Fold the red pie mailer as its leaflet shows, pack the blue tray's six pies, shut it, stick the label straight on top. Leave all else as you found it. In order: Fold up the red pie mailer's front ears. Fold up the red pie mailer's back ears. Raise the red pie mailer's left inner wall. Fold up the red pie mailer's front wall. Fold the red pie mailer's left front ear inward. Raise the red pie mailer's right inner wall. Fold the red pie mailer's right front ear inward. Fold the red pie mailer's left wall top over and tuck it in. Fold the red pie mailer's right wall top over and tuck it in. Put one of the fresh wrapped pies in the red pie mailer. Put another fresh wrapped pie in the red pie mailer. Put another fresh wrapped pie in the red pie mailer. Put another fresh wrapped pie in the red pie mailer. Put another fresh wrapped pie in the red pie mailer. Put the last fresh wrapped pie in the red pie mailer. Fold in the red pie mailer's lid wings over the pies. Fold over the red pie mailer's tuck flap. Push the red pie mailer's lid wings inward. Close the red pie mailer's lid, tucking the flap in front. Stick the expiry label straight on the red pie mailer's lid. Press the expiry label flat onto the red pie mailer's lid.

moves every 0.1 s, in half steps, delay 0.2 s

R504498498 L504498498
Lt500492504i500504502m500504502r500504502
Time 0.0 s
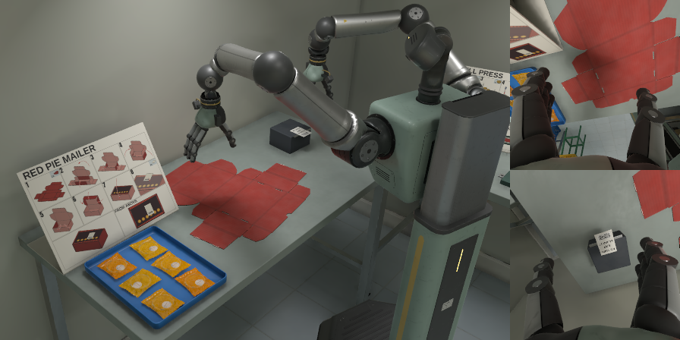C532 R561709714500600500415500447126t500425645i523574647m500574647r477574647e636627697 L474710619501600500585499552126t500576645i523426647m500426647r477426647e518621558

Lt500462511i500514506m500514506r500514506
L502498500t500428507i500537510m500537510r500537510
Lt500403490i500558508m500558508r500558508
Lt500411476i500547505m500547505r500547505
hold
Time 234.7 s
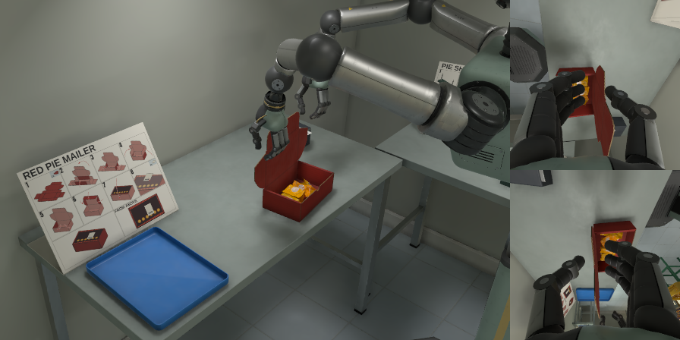C532 R553700672486597480583500445030t500475645i523523647m500523646r477523647e636612677 L515698602490599512421485559031t500525645i523477646m500477646r477478646e540599524

L487520511511496479500
L498510504509498490500
hold
hold
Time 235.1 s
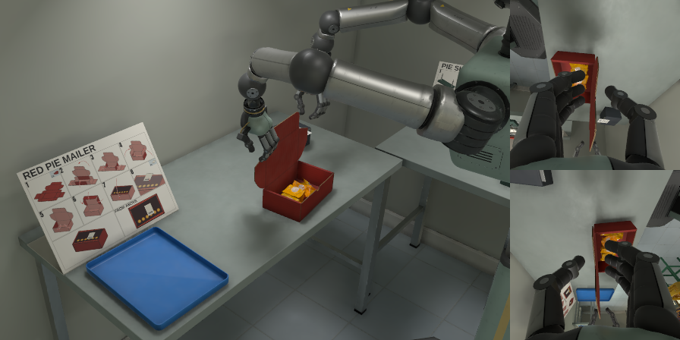C532 R552700672487597480583500445030t500475645i523523647m500523646r477523647e636612677 L511703608511597521416498554031t500525645i523477646m500477646r477478646e538608527

hold
hold
hold
R494534492500498500500 L504532508498500498500
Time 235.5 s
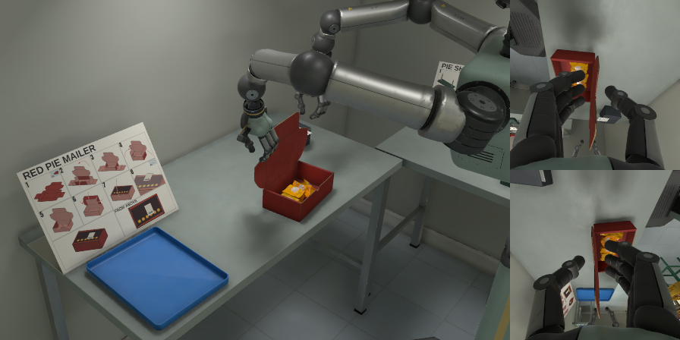C532 R552700672486597480583500445030t500475645i523523647m500523646r477523647e636612677 L511702608511597522416497554031t500525645i523477646m500477646r477478646e537609526

R487566483500494500500 L507560514
R487570485 L507562514498500498500
R493552490 L505546510
R499534490 L508530504
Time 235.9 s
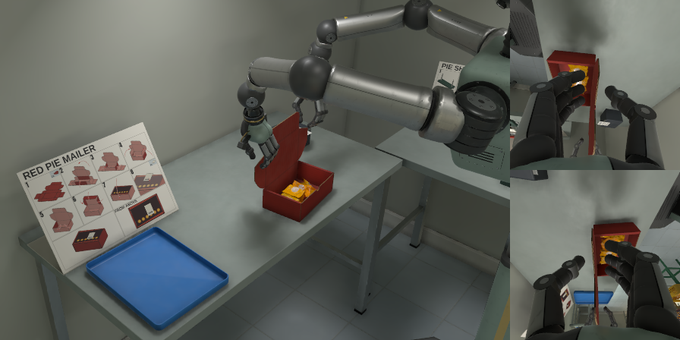C532 R550709670487597479585500447030t500475645i523523647m500523646r477523647e633616676 L512711610513597521416499554031t500525645i523477646m500477646r477478646e537613530

R502520492 L508518500
R502510494 L506508498
hold
hold
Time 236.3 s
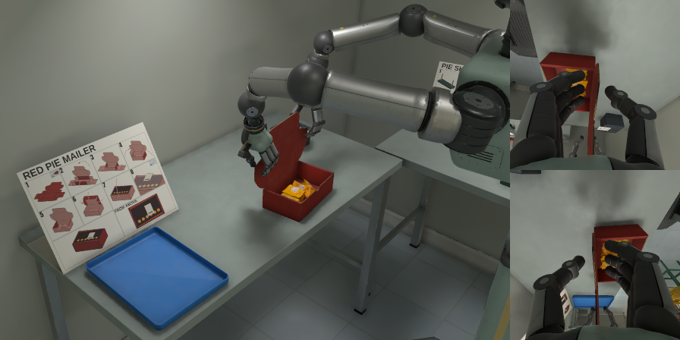C532 R549716668487597480585500447030t500475645i523523647m500523646r477523647e631621675 L513718611513597521416500554031t500525645i523477646m500477646r477478646e537618532

hold
hold
hold
R504496498 L504496498
R506494498 L504496498
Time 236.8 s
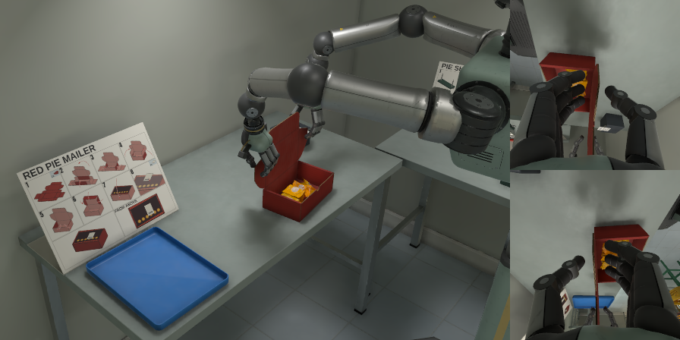C532 R549717668487597480585500447030t500475645i523523647m500523646r477523647e630622675 L513718611513597521416500554031t500525645i523477646m500477646r477478646e537618533

hold
hold
hold
Rt500504500i500496500m500497500r500496500 Lt500496500i500503500m500503500r500503500
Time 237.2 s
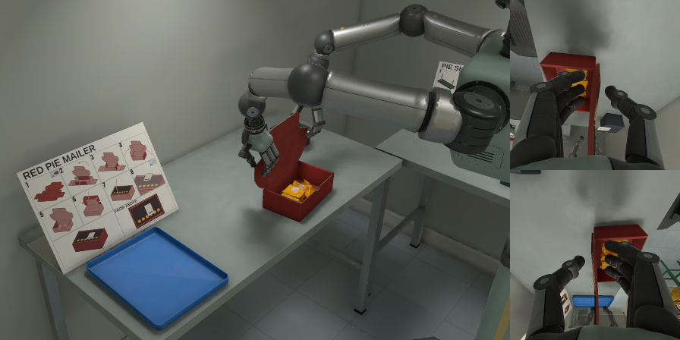C532 R549716668487597480585500447030t500475645i523523647m500523646r477523647e631622675 L513717611513597521416499554031t500525645i523477646m500477646r477478646e537618532

Rt500505500i500495500m500495500r500494500 Lt500495500i500504500m500504500r500505500
Rt500505500i500495500 Lt500495500i500504500m500504500
Rt500505500i500495500m500495500r500494500 Lt500495500i500504500m500504500r500505500
Rt500505500i500495500m500495500r500494500 Lt500495500i500504500m500504500r500505500
Rt500505500i500495500m500495500r500494500 Lt500495500i500504500m500504500r500505500
Rt500505500i500495500m500495500r500494500 Lt500495500i500504500m500504500r500505500
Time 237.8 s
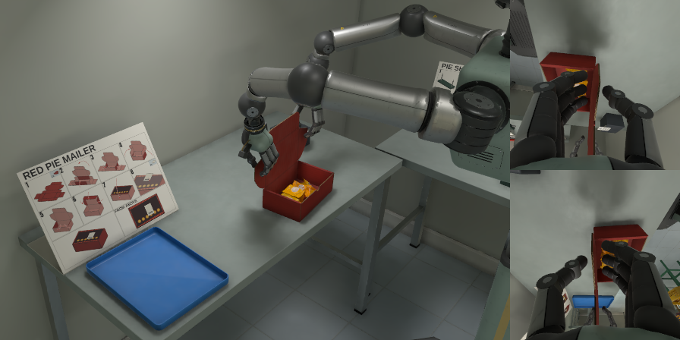C532 R549716668487597480585500447020t500480645i523518647m500518646r477517647e631622675 L513717611513597521416499554022t500520645i523481646m500481646r477482646e537618532

Rt500505500i500495500m500495500r500494500 Lt500495500i500504500m500504500r500505500
Rt500505500i500495500m500495500r500494500 Lt500495500i500504500m500504500r500505500
Rt500505500i500494500m500495500r500494500 Lt500495500i500504500m500504500r500505500
Rt500505500i500494500m500495500 Lt500495500i500504500m500504500r500505500
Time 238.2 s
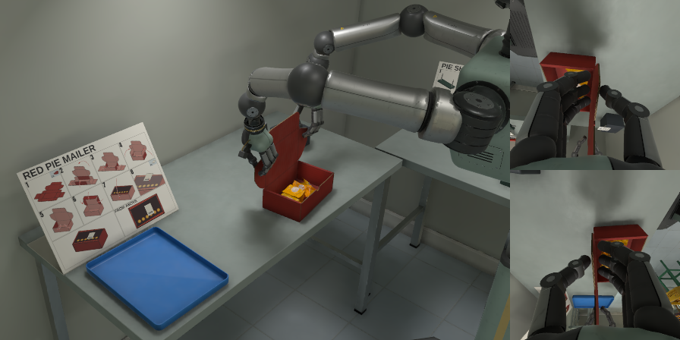C532 R549716668487597480585500447010t500485645i523512647m500512647r477510647e631622675 L513717611513597521416499554012t500515645i523485646m500485646r477488647e537618532

Rt500505500i500494500m500495500 Lt500495500i500504500m500504500r500505500
Rt500502499i500499499m500499500r500497499 Lt500500499i500504500m500504500r500504500
Rt500507496i500497498m500497498r500494497 Li500504500m500505500r500500499
Rt500513493i500494496m500495497r500491496 Lt500501499i500504500m500505500r500500499
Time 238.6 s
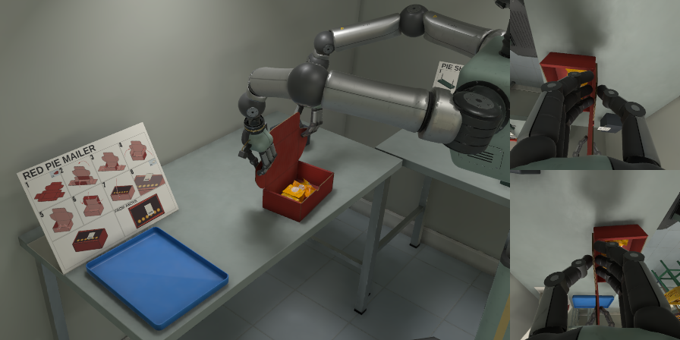C532 R549716668487597480585500447000t500489645i523507647m500507647r477506648e631622675 L513717611513597521416499554003t500510645i523490646m500489646r477493647e537618532

Rt500515493i500493497m500494497r500491496 Lt500499500i500499500m500499500r500502499
Ri500492496r500491496 Lt500493498i500501499m500501499r500505499
Ri500492497 Lt500487495i500504498m500503498r500508498
Lt500485493i500507497m500506497r500509497
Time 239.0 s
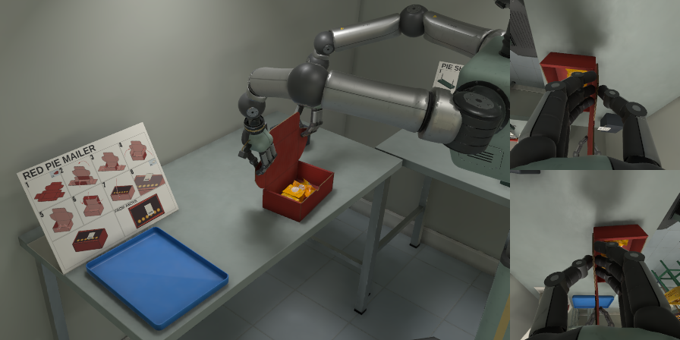C532 R549716668487597480585500447000t500490644i523507646m500506646r477505647e631622675 L513717611513597521416499554001t500512645i523493647m500493647r477493646e537618532

Lm500506497r500509496
Li500507497m500507497
Lr500509496
Lm500506498
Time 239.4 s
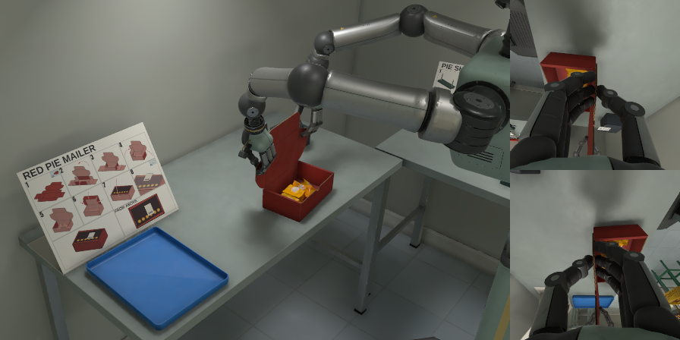C532 R549716668487597480585500447000t500491644i523507646m500506646r477505647e631622675 L513717611513597521416499554000t500509644i523493646m500493646r477494647e537618532

hold
R506498496500512502500 L506498496500488500500
R513498491500536502500 L510498495500470500500
R517498485500556500500 L516498493500452500500
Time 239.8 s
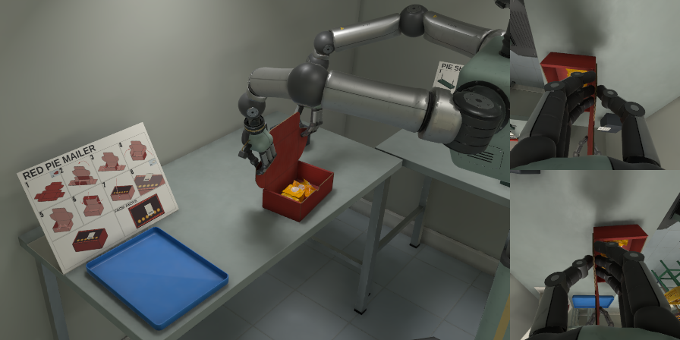C532 R549716668487597480585500447000t500491644i523507647m500506646r477505647e631622675 L513717611513597521416500554000t500509644i523493646m500493646r477494647e537618532

R517498483500564500500 L523498491500440500500e493510474
R515498479500572500500 L527498491500430500500e495510478
R513498477500574500500 L526498495500426500500e497516488
R511500477500576500500 L526500499500422498500r500511496e498518498
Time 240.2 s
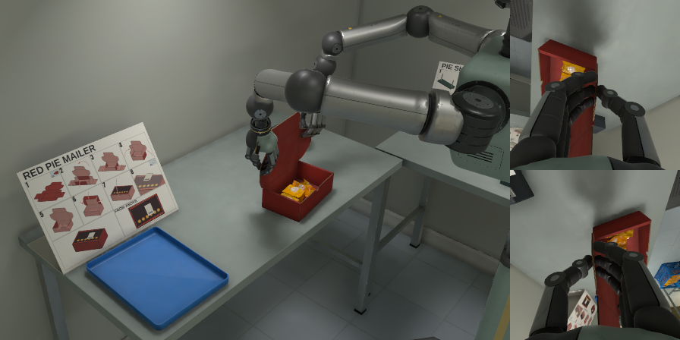C532 R552716666480597486560500420000t500490645i523506646m500506646r477506647e638624681 L516717610505597524403499524000t500509644i523493646m500493646r477494647e535619526

R505498476500576500500i500495497r500489495 L524498503500422498500e500516508
R505500476500576500500 L524500505500424500500e503514522
R503500474502578502500e475510483 L524502507502424502500e504512528
R503502474502578504500e469508478 L526502507504424502500i500504499r500513494e506514534
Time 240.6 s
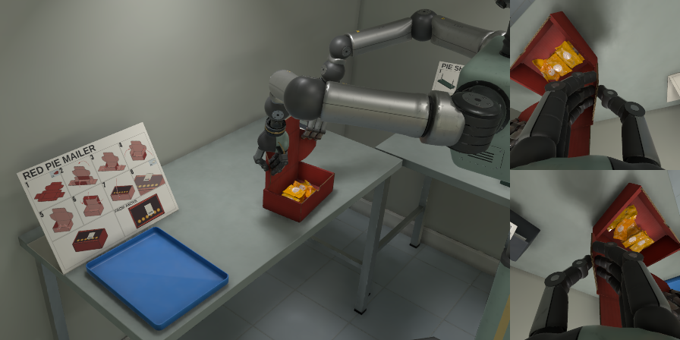C532 R553716662475597498508500400000t500490645i523505646m500506646r477507647e641627682 L521717611492597523405500468000t500509644i523494646m500493646r477493647e535622523

R501502474502578506500e465506478 L526504507504422502500e508518541
R499502474502576508500i500496499r500486494e458492470 L524504509506424504500e511516549
R497502478502572508500e452470461 L520504509508428504500e513510551
R505508480505550514500e473470474 L520510501511448511500e508506533
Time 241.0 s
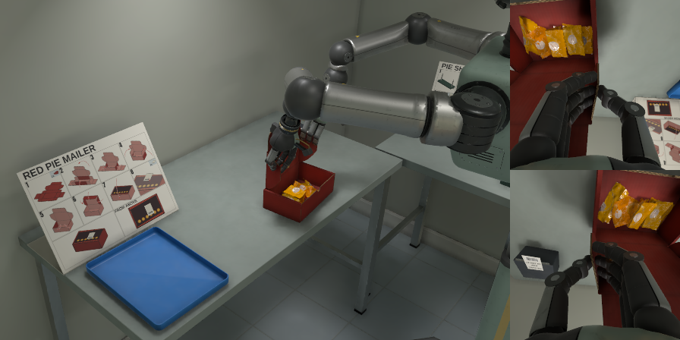C532 R554716656475596513453500412000t500491644i523505645m500506646r477508648e635629678 L526717613478596518437501422000t500509644i523495646m500493646r477492648e536625529

R523516481514518527500 L527518486519482523500i500503499r500515493e498506496
R537524480522498537500 L534526474524502533500e492520471
R541532478526494542500 L536534470528504540500e491536477
R537536480526498544500 L534540472530502542500e498544496
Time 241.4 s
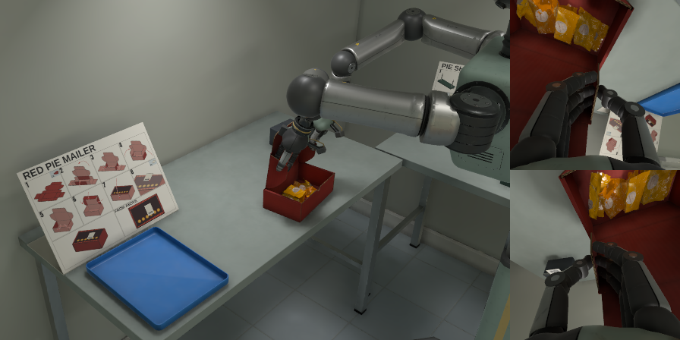C532 R554718652469591527426495433000t500491644i523505646m500506646r477508648e630624674 L530719614463591518467506406000t500509644i523495646m500493646r477492647e537625534

R533538482524498541500 L527542476528502540500e506554506
R529540484524498539500 L523544477526502538500e507560512
R527540488524498539500 L521544481526502536500e513552523
R523538489522498535500 L517542483524502533500e520536541
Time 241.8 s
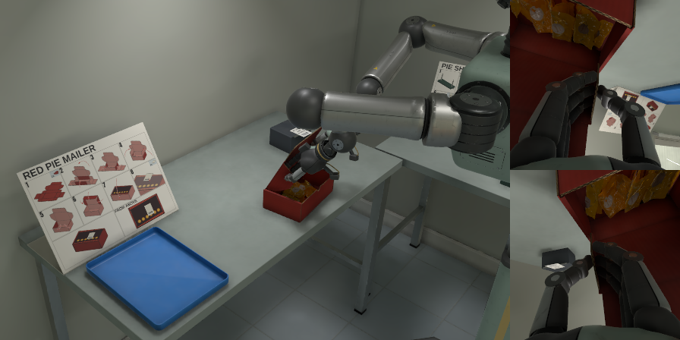C532 R561724647442571540432485429000t500491644i523505646m500506646r477508648e632632676 L537725609440571538461515409000t500509644i523495646m500493646r477493647e537634533

R521538491522498533500 L515540483522500533500e525540558
R514528495517500525500 L509530486517500525500e525530552
R510514499507500512500i500496498r500485493 Le512514527
L500506494502500502500
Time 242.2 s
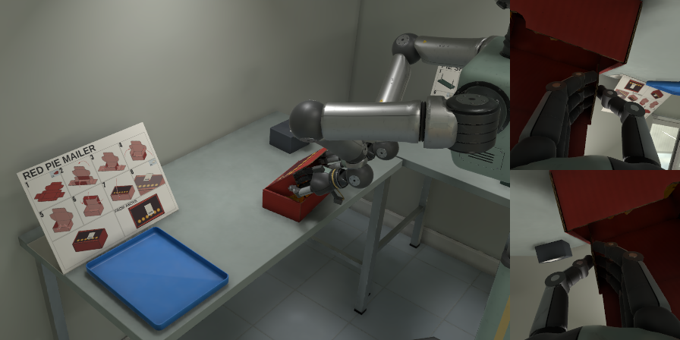C532 R565732645425546549438479424000t500491644i523505646m500507646r477508648e627644670 L541733607426545550455521413000t500509644i523494646m500493646r477492647e540644540

hold
Lt500488495r500516493
hold
hold
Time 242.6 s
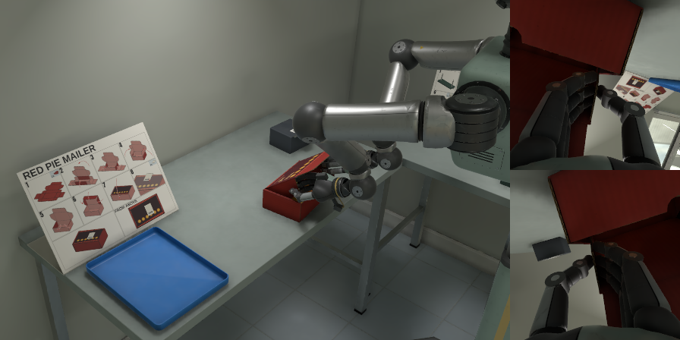C532 R566734644423539550440478423000t500491644i523505646m500507646r477508647e625647667 L541735606424539552453522415000t500509644i523495646m500493646r477492647e542646544

hold
hold
hold
hold
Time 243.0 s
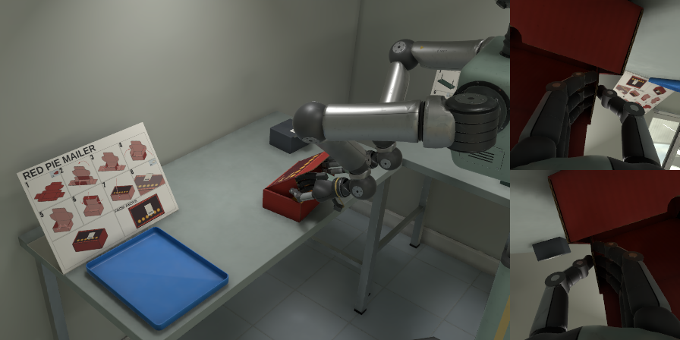C532 R566734644423539550440478423000t500491644i523505646m500507646r477508647e625647667 L541735606424539552453522415000t500509645i523495646m500493646r477492647e542646543

R502498498500500500500 L502498498500500500500
hold
hold
L500500498
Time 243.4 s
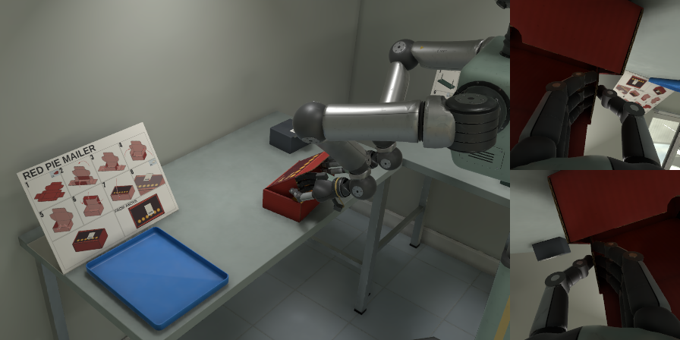C532 R566733644422539549440478423000t500491644i523505646m500506646r477507647e625647667 L541734606424539552453522415000t500509645i523494646m500493646r477492647e542646543

R502498498500500500500 L502498498500500500500
hold
hold
hold
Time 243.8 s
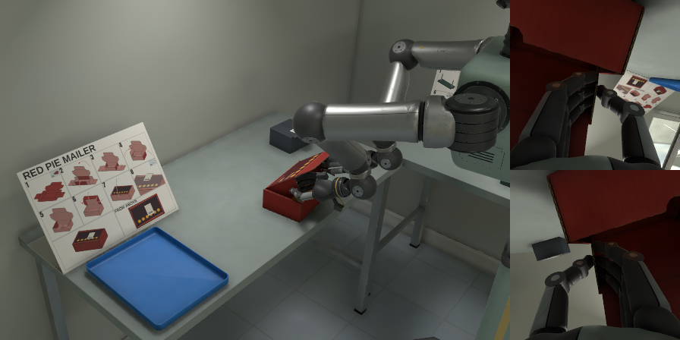C532 R566733644422539549440478423000t500491644i523505646m500506646r477507647e625647667 L542734606424539552452522415000t500509645i523494646m500493646r477493647e542646543

Rt500510496i500497499m500496499r500489495 Lt500491496i500503498m500504498r500512494
Rt500503499i500499500m500499500r500496499 Lt500497499i500501500m500501500r500504499
Rt500499500i500501500m500501500r500501500 Lt500501500i500499500m500499500r500499500
hold
Rt500499500i500501500 Lt500501500i500499500m500499500
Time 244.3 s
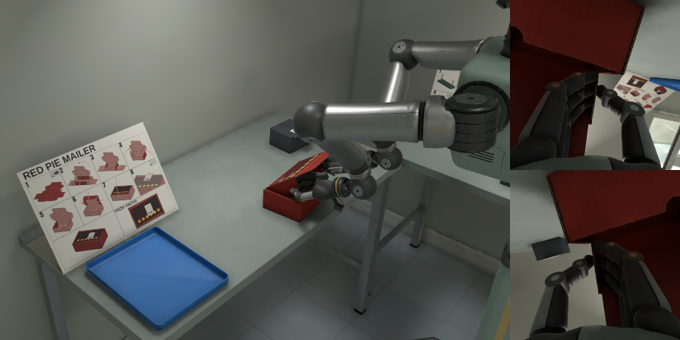C532 R566733644422539549440478423000t500491645i523506646m500507646r477507647e625647667 L542734606424539552452522415000t500509645i523494646m500493646r477493647e542646543

Ri500502500m500501500r500501500 Li500498500m500499500r500500499
Rt500497500i500504500m500503500r500503500 Lt500503500i500496500m500497500r500498500
Rt500493499i500508500m500507500r500509499 Lt500507499i500493500m500493500r500492499
Rt500488499i500511500m500510500r500511499 Lt500512499i500490500m500490500r500489499
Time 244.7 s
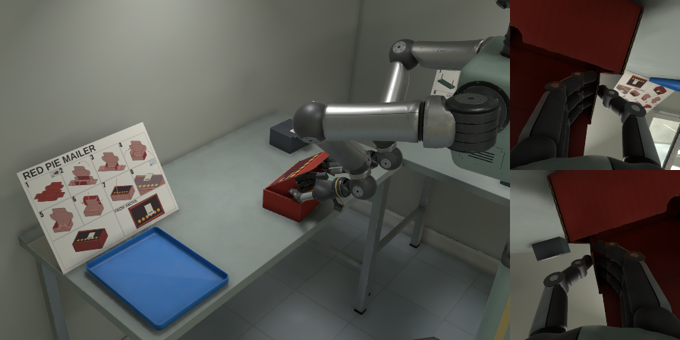C532 R566733644422539549440478423002t500488645i523507646m500508646r477509648e625647667 L542734606424539552452522415002t500511645i523492646m500492646r477491647e542646543

Rt500487499i500510500m500510500 Lt500515498i500488500m500488500r500488499
Rt500488499 Lt500516499i500489500m500489500r500490500
Rt500493500r500502500 Lm500493500
Rt500501500 Lt500502500r500497500
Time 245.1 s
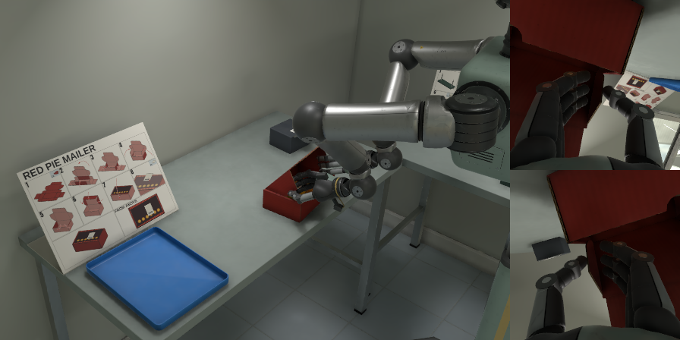C532 R566733644423539549440478423019t500479645i523516646m500516646r477518647e625647667 L541734606424539552453522415020t500521645i523484646m500483646r477482646e542646543

Rt500504501 Lt500497501
Rt500505501 L502498500
hold
Rt500502500
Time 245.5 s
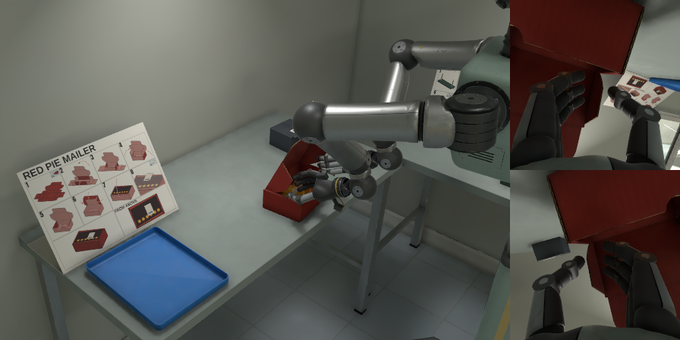C532 R566733644422539549440478423026t500476645i523520646m500520646r477520647e625647667 L542734606424539552453522415034t500528644i523477646m500476646r477476646e542646543

Lt500499500
R504498498 L504498498
R514494495504498496500 L511498491496502502500
R529490490508494492500 L519496481492506504500
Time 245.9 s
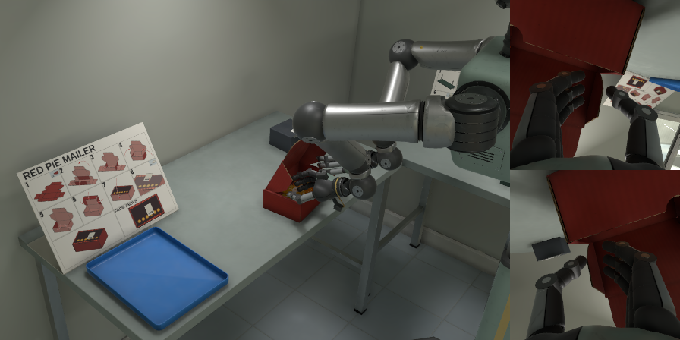C532 R566733644422539549440478423024t500478645i523520646m500520646r477520647e625647667 L542734606424539552453522415032t500526645i523476646m500476646r477476646e542646543

R548482475513488491500 L536488470488510507500
R564472466517482487500 L550478465483514511500
R565456482516478473500 L554466469477520515500
R550444505512476461500 L549458487473526516500
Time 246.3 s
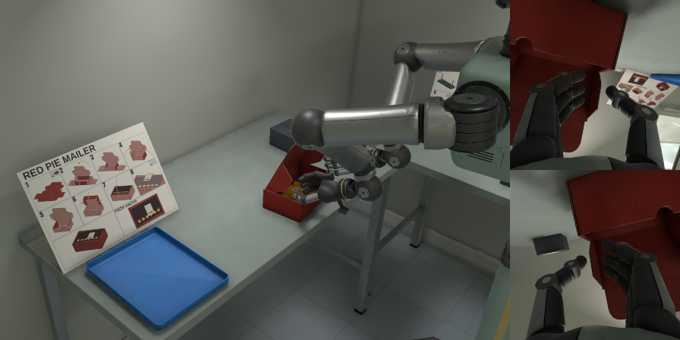C532 R571732641422540548443485419024t500478645i523520646m500520646r477520647e630650671 L545733603425540553448516416032t500526645i523476646m500476646r477476646e541649539

R535440522510474457500 L535464512469530518500
R526446532507474456500 L520474531469530520500
R511450547507474456500e536352532 L512474539469532520500
R486450565507474452500e549352527 L512464541463536524500
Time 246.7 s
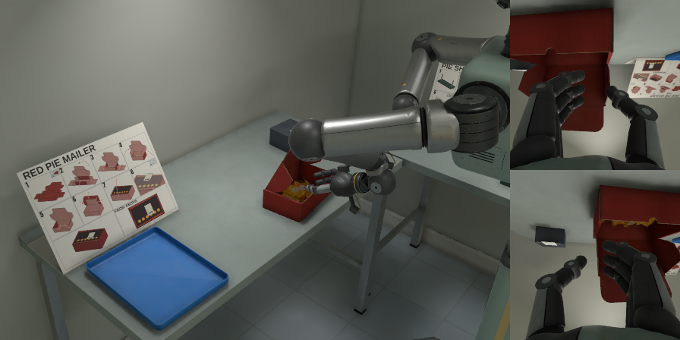C532 R583720642428558538460509409024t500478645i523520646m500520646r477520647e647646684 L556725601432543559431490428032t500526645i523476646m500476646r477476646e539652531

R465452578503474454500 L514458537462536526500
R453458587494470464500 L514456531462534526500e497450524
R441470591490464471500 L514454529462536528500e497438520
R421498582487464479500 L515450525462538530500e497438512
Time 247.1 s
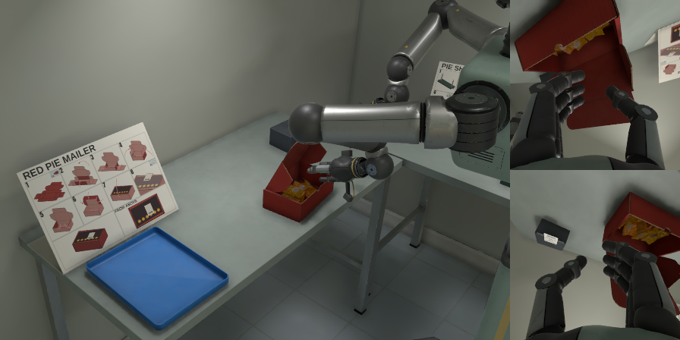C532 R579711657444578528484523404024t500478645i523520646m500520646r477520647e657620690 L558718610440548564420460455032t500526645i523476646m500476646r477476646e539644537

R402524565487464485500 L515448523464538530500e501440514
R392538540486458491500 L511448521466536532500e512428537
R387548520488452497500 L507444524468536536500e521406549
R392556498488450503500 L488434527468530540500e524400535
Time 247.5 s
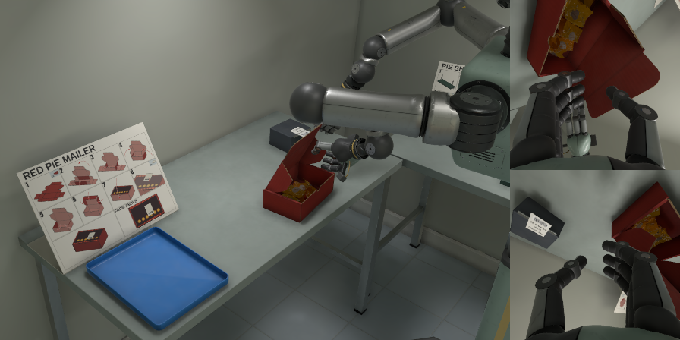C532 R561712673452588506513514402024t500478645i523520646m500520646r477520647e662617691 L561708615446553566425434492032t500526645i523476646m500476646r477476646e539632539

R399562480488450507500 L472432528470522538500e519412515
R402568470491452510500 L469444524476516533500e514438505
R408572465493458514500 L473464514483508523500e510464503
R418568457495462516500 L486482503491504512500e504482498
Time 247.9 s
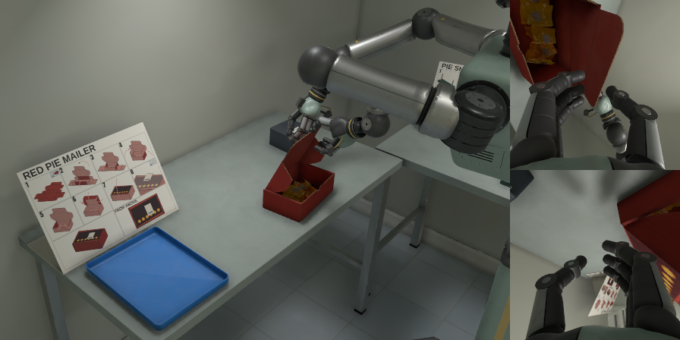C532 R537724672453586480548506412024t500478645i523520646m500520646r477520647e643626684 L557695622445552565449417523032t500526645i523476646m500476646r477476646e543613547

R432560456499466518500
R443560443501470518500 L504498496
R454564427501478516500
R464560424501486510500
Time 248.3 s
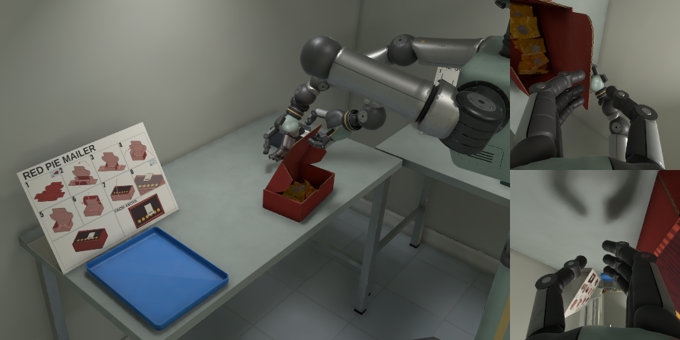C532 R520738664451580464570510429024t500478645i523520646m500520646r477520647e625643668 L553692623442552563456415530032t500526645i523476646m500476646r477476646e545607547

R478548435
R489528455500498502500
R499512478500500502500
hold
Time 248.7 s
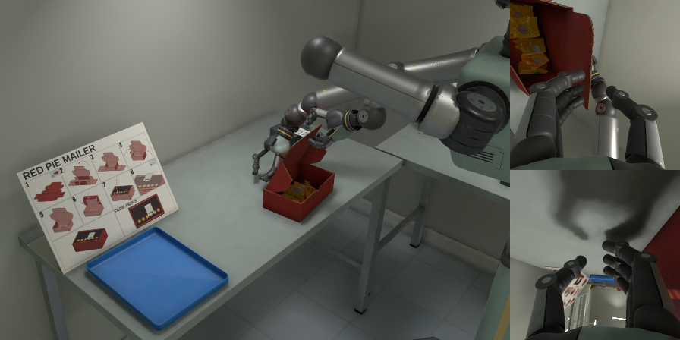C532 R512750650451577459576515436024t500478645i523520646m500520646r477520647e616659649 L553692623442552563456415529032t500526645i523476646m500476646r477476646e545607548

hold
hold
hold
hold
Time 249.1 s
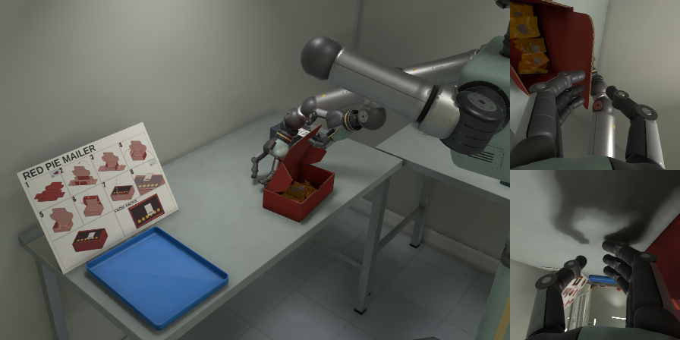C532 R512751648450576459575515436024t500478645i523520646m500520646r477520647e615662645 L554692623442552563456415529032t500526645i523476646m500476646r477476646e545607548

R508496496
L504500498
R508494496
L504498498
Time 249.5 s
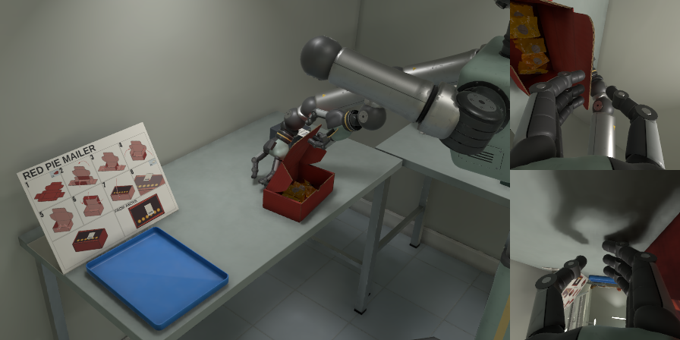C532 R512751648450576459575515436024t500478645i523520646m500520646r477520647e615661646 L553692623442552563456415529032t500526645i523476646m500476646r477476646e545607548

hold
hold
hold
hold
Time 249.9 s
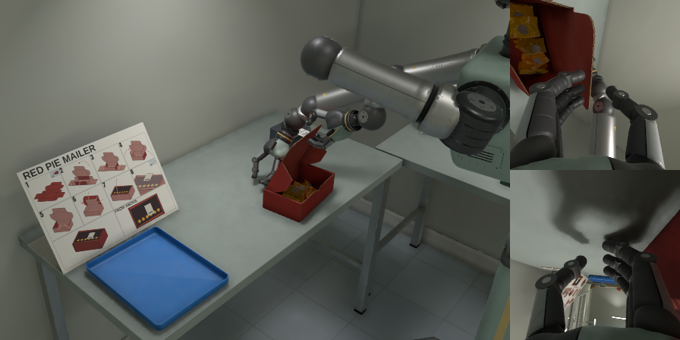C532 R512751648450576459575515436024t500478645i523520646m500520646r477520647e616661647 L553692623442552563456415529032t500526645i523476646m500476646r477476646e545608547

hold
hold
hold
hold
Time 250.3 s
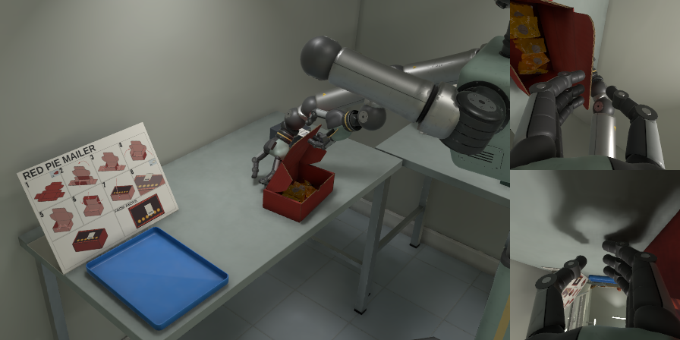C532 R512751648450576459575515436024t500478645i523520646m500520646r477520647e616661647 L553692623442552563456415529032t500526645i523476646m500476646r477476646e545608547

hold
hold
hold
hold
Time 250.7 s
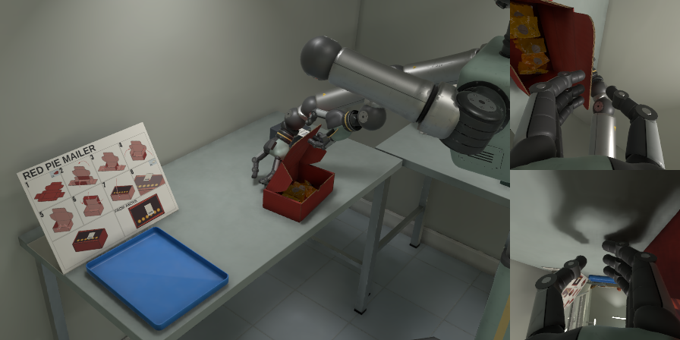C532 R512751648450576459575515436024t500478645i523520646m500520646r477520647e616661647 L553692623442552563456415529032t500526645i523476646m500476646r477476646e545608547

hold
hold
hold
hold
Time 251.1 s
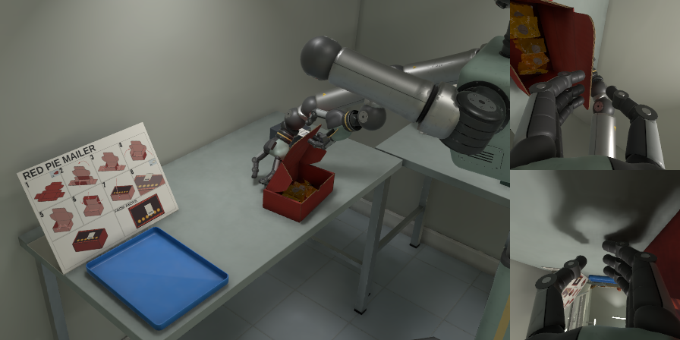C532 R512751648450576459575515436024t500478645i523520646m500520646r477520647e616661647 L553692623442552563456415529032t500526645i523476646m500476646r477476646e545608547

hold
hold
hold
hold
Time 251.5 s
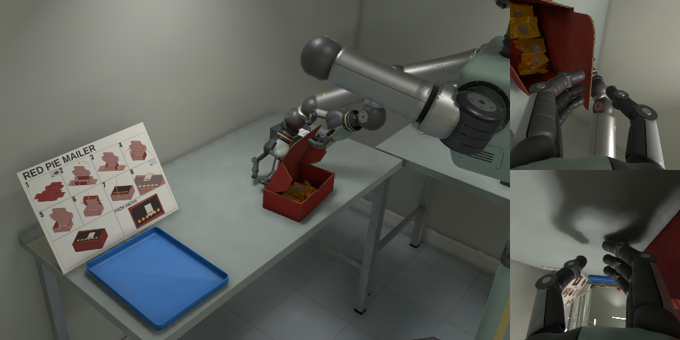C532 R512751648450576459575515436024t500478645i523520646m500520646r477520647e616661647 L553692623442552563456415529032t500526645i523476646m500476646r477476646e545608547

hold
hold
hold
hold
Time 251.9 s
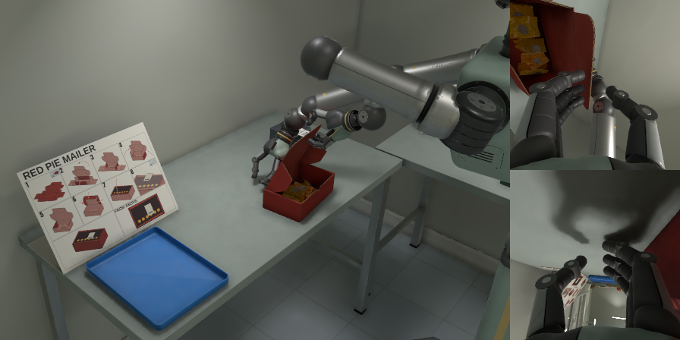C532 R512751648450576459575515436024t500478645i523520646m500520646r477520647e616661647 L553692623442552563456415529032t500526645i523476646m500476646r477476646e545608547

hold
hold
hold
hold
